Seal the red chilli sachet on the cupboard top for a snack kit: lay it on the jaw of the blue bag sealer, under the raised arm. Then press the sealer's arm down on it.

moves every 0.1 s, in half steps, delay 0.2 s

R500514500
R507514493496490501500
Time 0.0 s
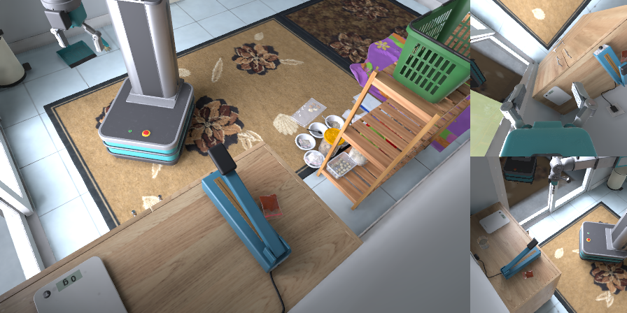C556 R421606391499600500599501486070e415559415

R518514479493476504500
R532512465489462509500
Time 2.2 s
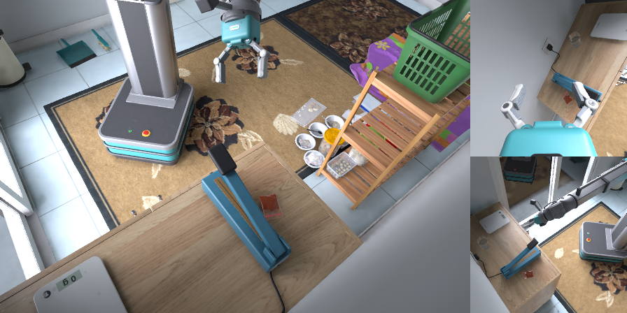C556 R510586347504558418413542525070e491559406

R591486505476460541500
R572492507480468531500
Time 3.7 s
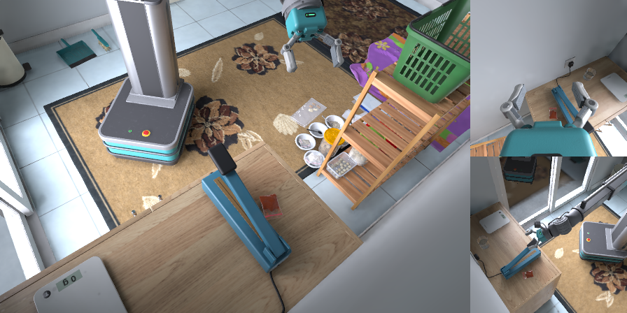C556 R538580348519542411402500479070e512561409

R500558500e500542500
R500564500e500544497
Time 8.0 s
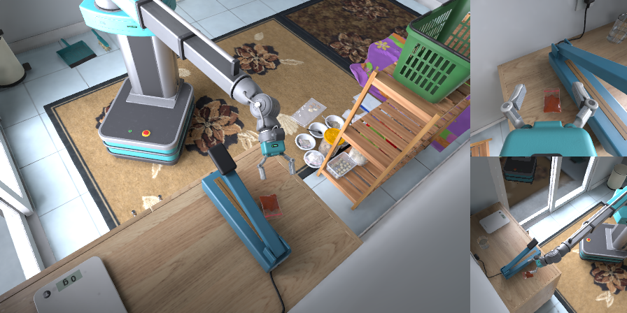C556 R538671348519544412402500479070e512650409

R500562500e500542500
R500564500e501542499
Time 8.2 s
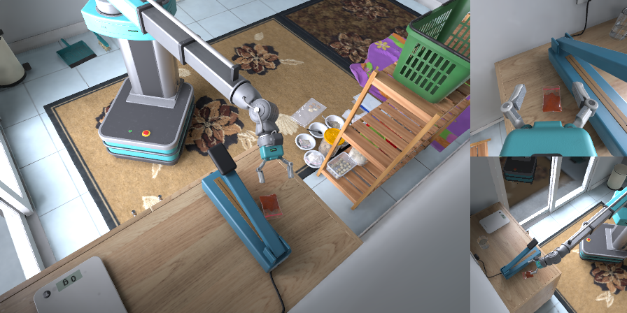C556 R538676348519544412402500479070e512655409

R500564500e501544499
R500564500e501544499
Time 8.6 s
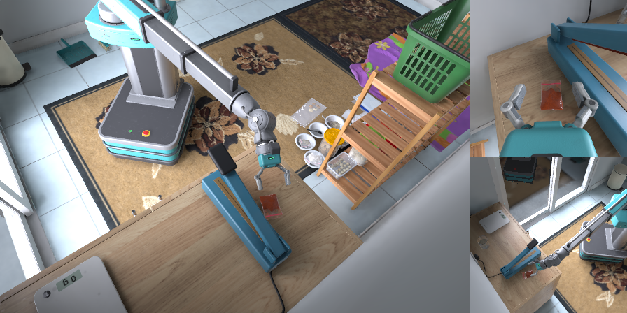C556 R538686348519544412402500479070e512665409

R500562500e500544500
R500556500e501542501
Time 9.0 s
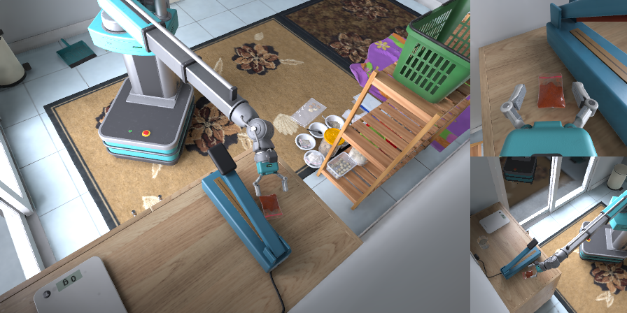C556 R538696348519543412402500479070e512675409

Re500506500
hold
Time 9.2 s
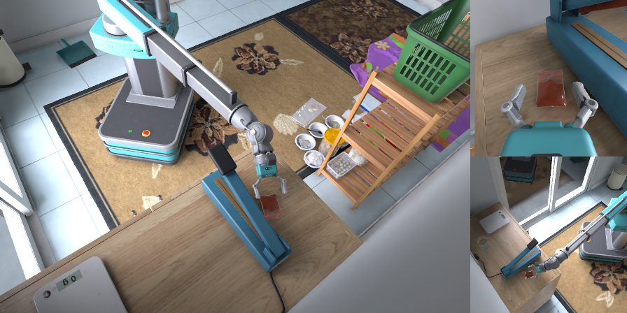C556 R538699348519542411402500479070e512679409

hold
hold
R500518497504500501500
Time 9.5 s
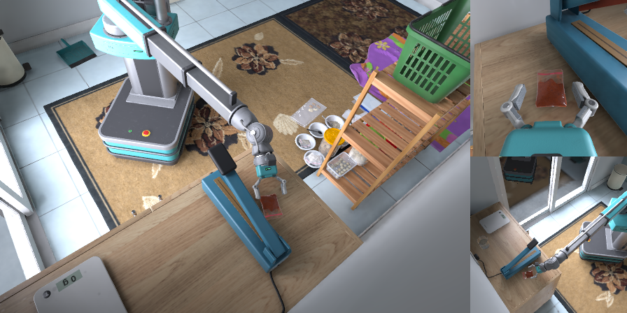C556 R538699348519542411402500479070e512680409

R500526492508502503500
R500530489511502503500
R500532489514502503500
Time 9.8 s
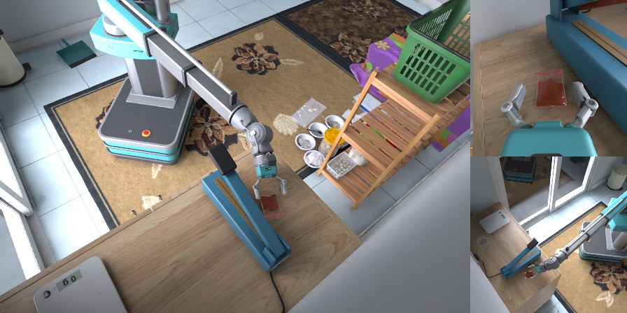C556 R538700348519543412402500479070e512680409

R500532492514500503500
R500530494511500503500
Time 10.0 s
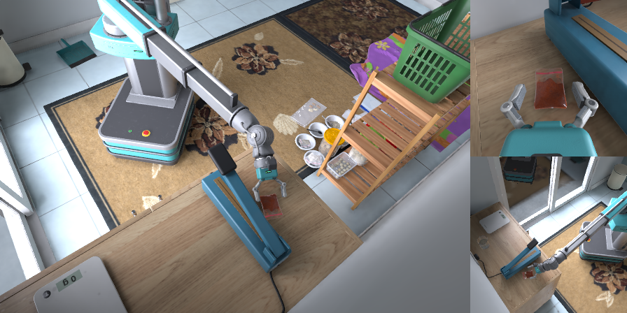C556 R538701347518547413402500480070e513680407

R500528497510500501500
R501526496507500501500
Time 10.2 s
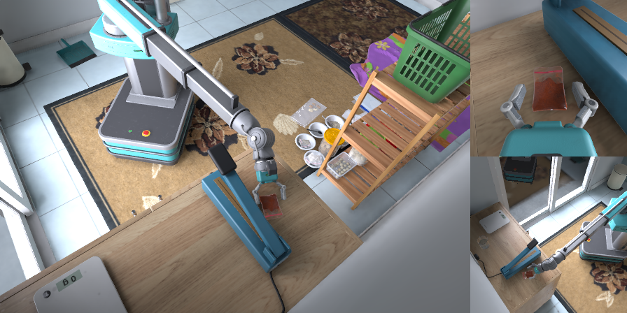C556 R538703346517552416402500480070e513680405

R500522497504500501500
R501518499503500500500
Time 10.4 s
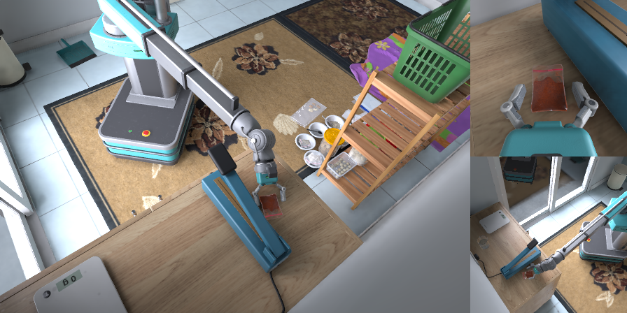C556 R538705345517555418402500480070e513680403

R500514500
hold
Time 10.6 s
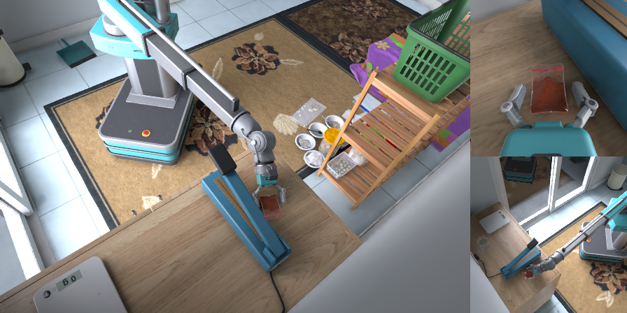C556 R538706345516557419402500480070e514680402

R500512500500500500477
hold
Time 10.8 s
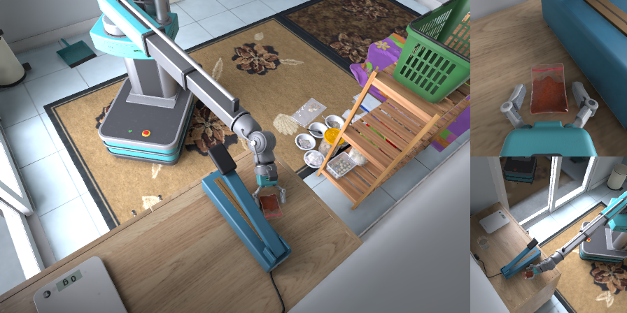C556 R538706345517557420402500480070e514680402

hold
hold
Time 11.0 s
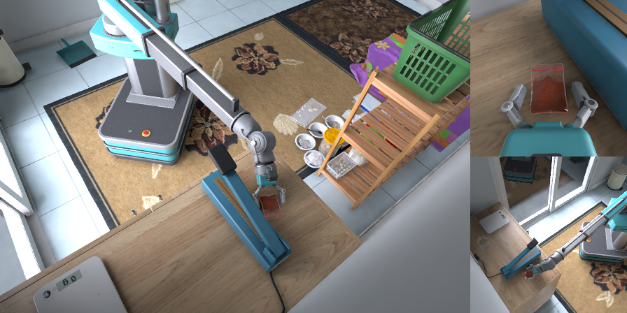C556 R538706345517557420402500480067e514680402

hold
hold
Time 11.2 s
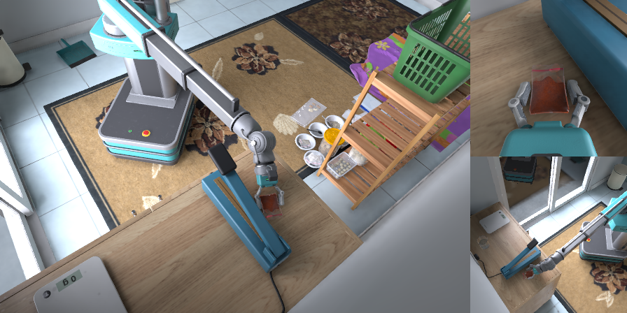C556 R538706345517557420402500480053e514680402

hold
hold
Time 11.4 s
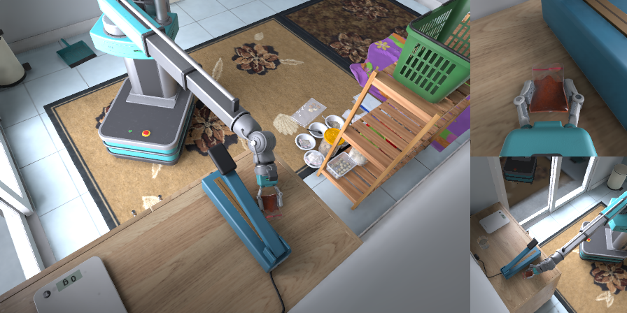C556 R538706345517557420402500480047e514680402

hold
hold
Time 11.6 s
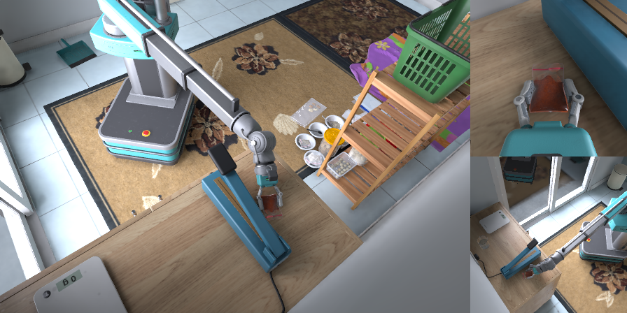C556 R538706345517557420402500480047e514680402

hold
R500508500e500494500
R500494500e500478500
R499476501e499466501
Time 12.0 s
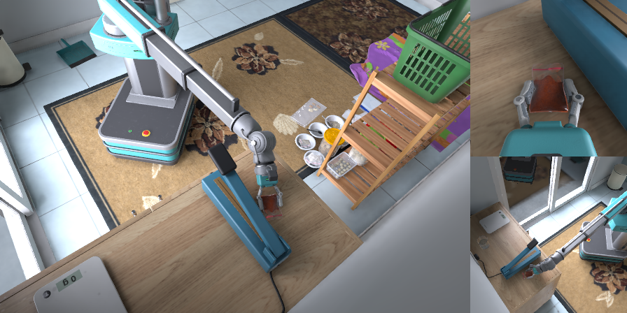C556 R538706345517557420402500480047e514680402

R499462501e500456503
R500456500e499456504
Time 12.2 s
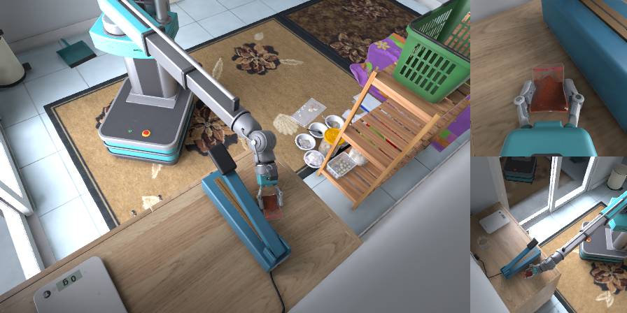C556 R538705345517557420402500480047e514678402

R500460500e500456503
R500466500e500456500
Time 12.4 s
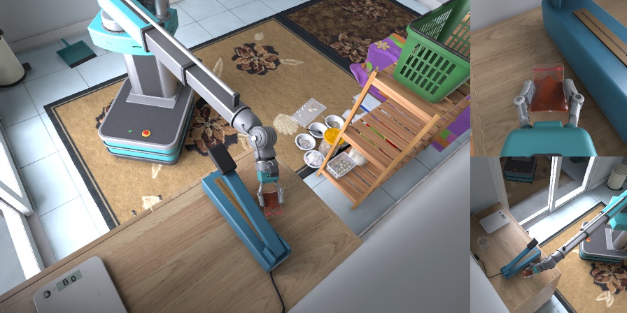C556 R538699345517557419402500480047e514673402

R500476500e501458496
R500492500e500474497
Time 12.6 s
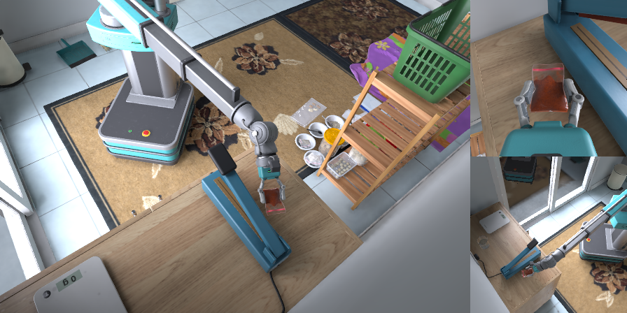C556 R538694345517556419402500480047e513668402

hold
hold
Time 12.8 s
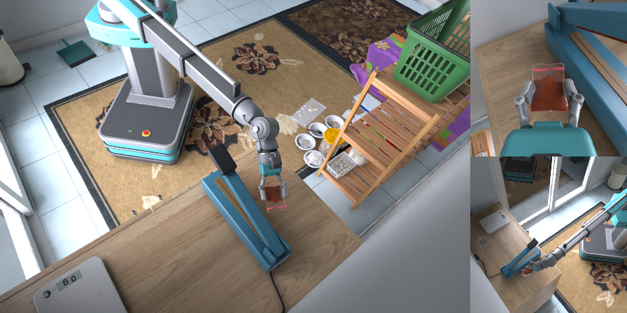C556 R538690345517557419402500480047e514663402

hold
hold
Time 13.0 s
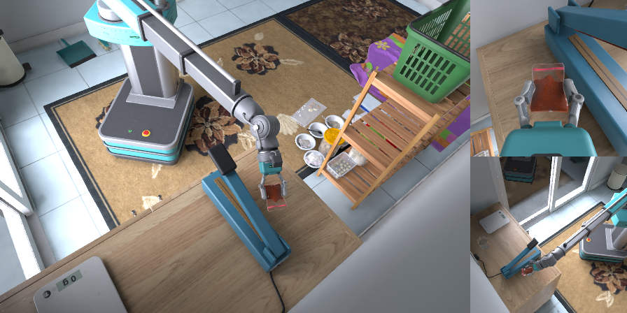C556 R538689345517557420402500480047e514662402

R501514504500508500500
R503514508500516500500
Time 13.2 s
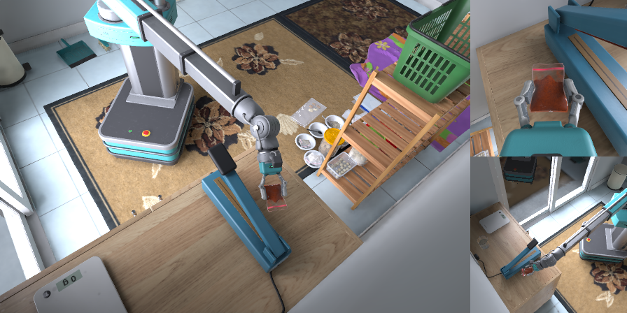C556 R538689345517557420402500480047e514663402

R506512511499522501500
R503512511499526501500
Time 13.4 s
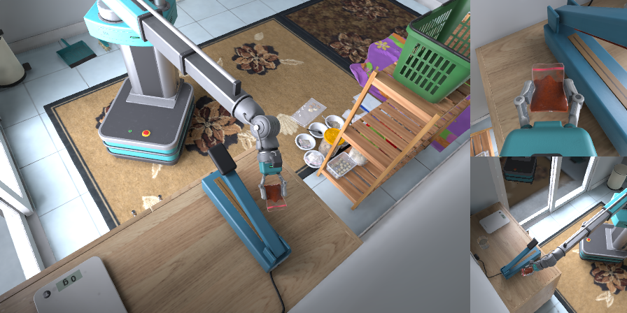C556 R538689345515557419402500482047e515663402

R500512514497530500500
R499510516497534500500
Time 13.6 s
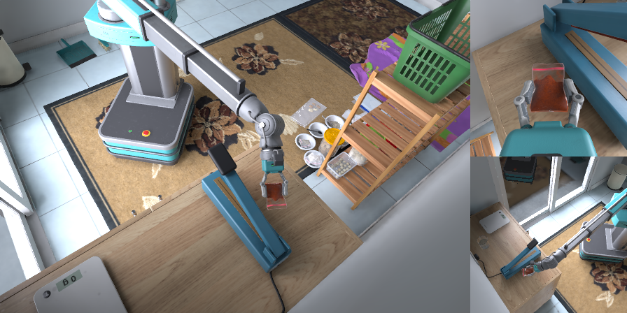C556 R539689346508557418400500490047e518663404

R499508516497536500500
R494508514497536500500
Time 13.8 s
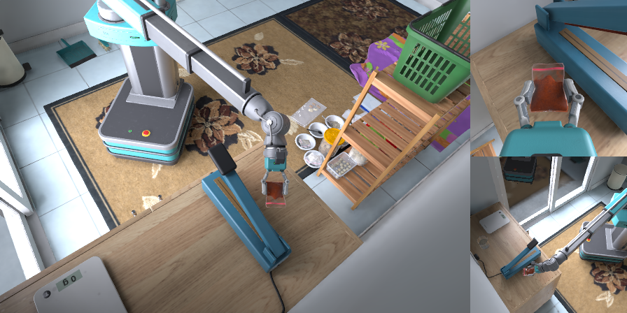C556 R539689348499556417400500501047e522663405

R492506514496534501500
R492508514496534501500
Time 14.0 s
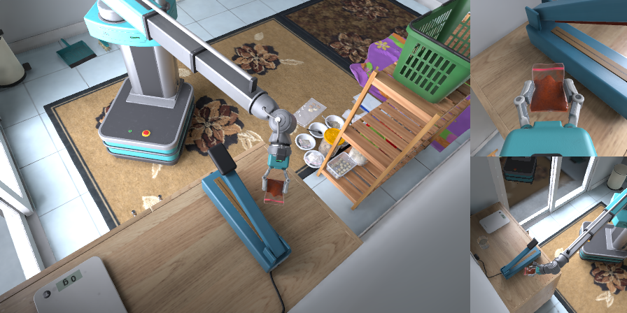C556 R539688349487556418401500515047e527663407

R490508513497534503500
R487506513496536504500
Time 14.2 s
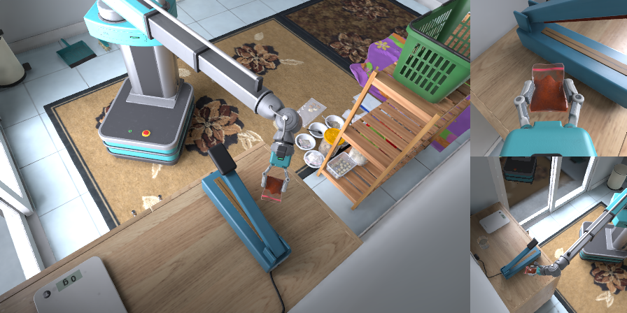C556 R538687351477554419404500528047e531663407

R486506514494536503500
R486506514496534501500
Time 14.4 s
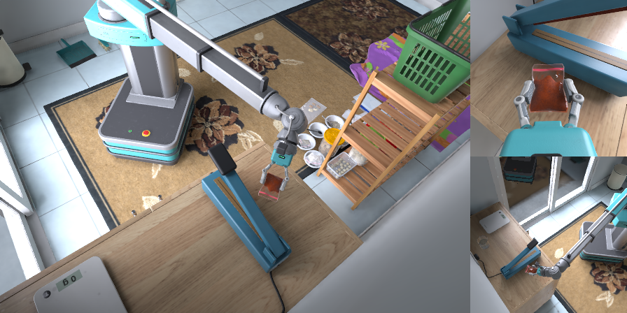C556 R537687352466553422408500540047e535663407

R484508510497534503500
R483508509497536503500
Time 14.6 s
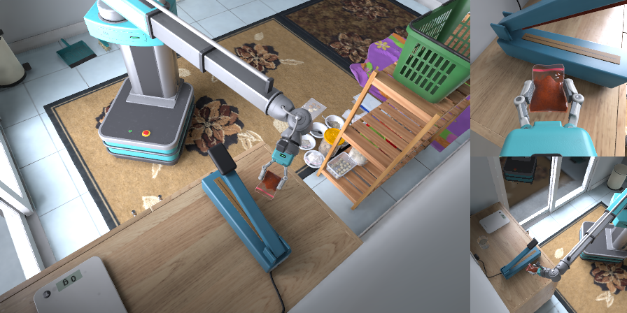C556 R535686354455551427415500552047e539663406

R483508509497536503500
R482508507497534503500
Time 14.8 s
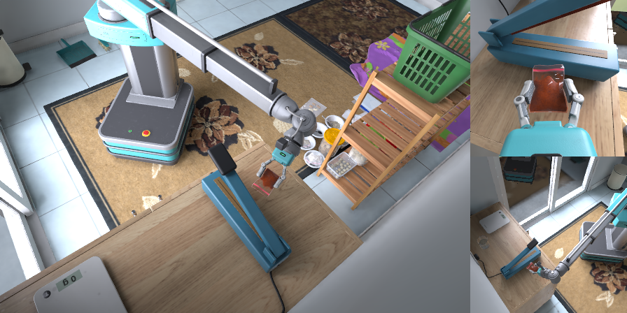C556 R533685355446550433422500563047e542663405

R479510502500534503500
R476512493501536501500
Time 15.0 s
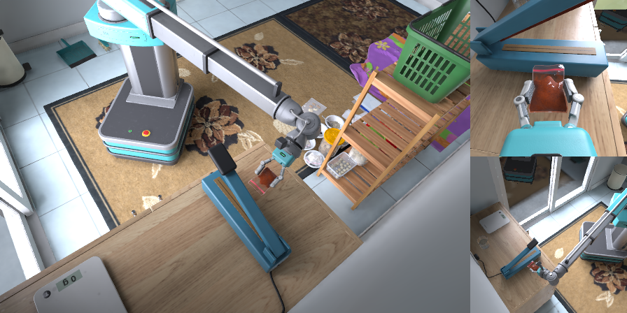C556 R531685356436549440432500573047e544663402

R470514479500534500500
R463514463500530500500
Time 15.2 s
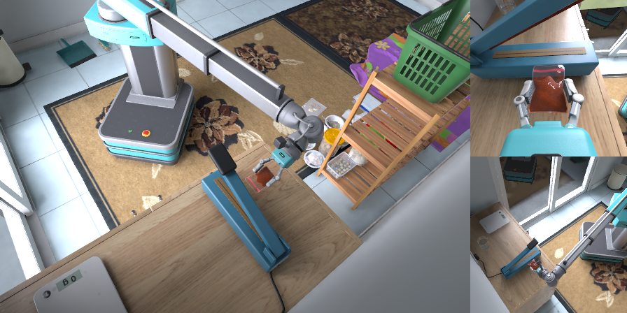C556 R529684357429548449442500581047e546663398

R459512445500512500500
R463512435500492500500
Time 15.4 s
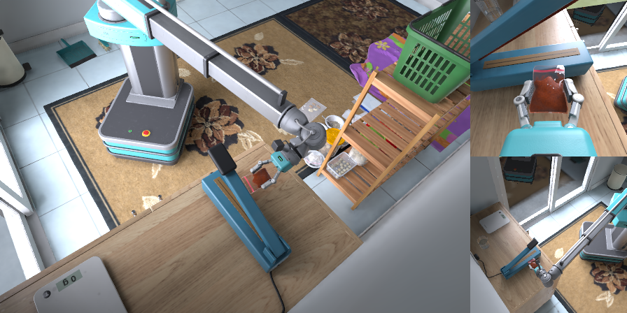C556 R526684355423548459453500588047e546663392

R474512452500480500500
R489512475500474500500
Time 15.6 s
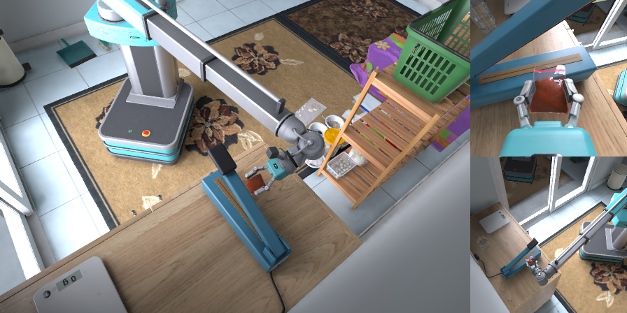C556 R522684349420548463458500591047e543663384

R496512490500474500500
R497512494500478500500
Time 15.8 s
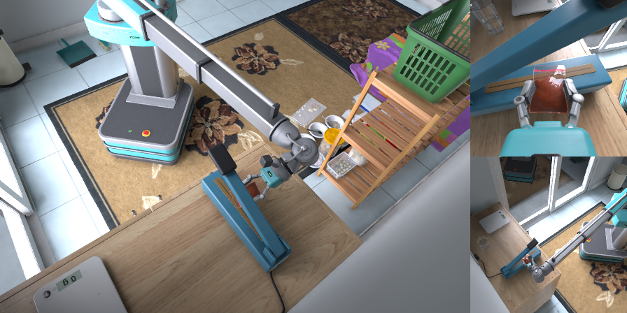C556 R518684343423548458452500588047e539663381

R499512499500484500500
R500512500500488500500
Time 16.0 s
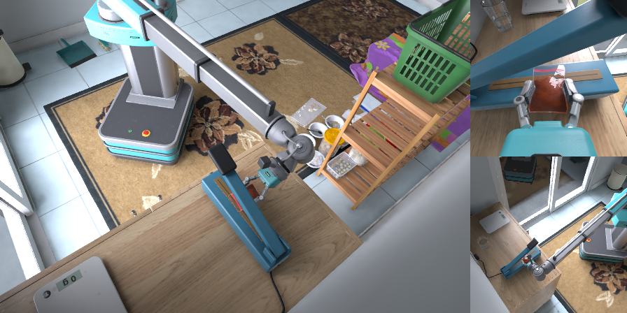C556 R518684342427548451444500583047e536663383

hold
R500514500
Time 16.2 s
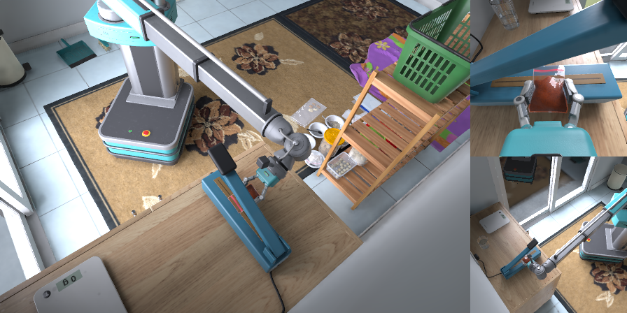C556 R518684341431548446439500579047e535663385

hold
hold
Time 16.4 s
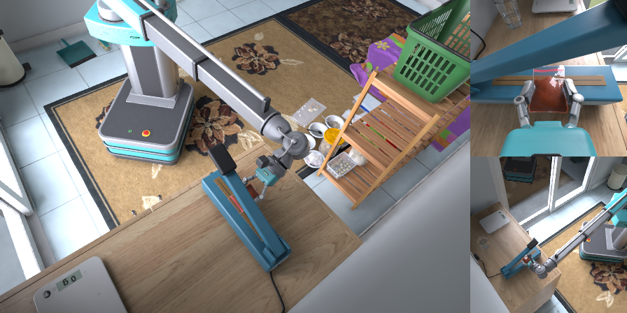C556 R518684341432548444436500577047e534663386

hold
hold
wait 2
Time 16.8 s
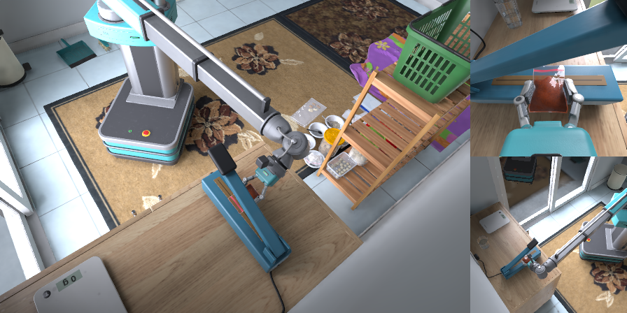C556 R518684341432548444436500577047e534663386

R494516497500500497500
R490522496501500496500
R489526497504500493500
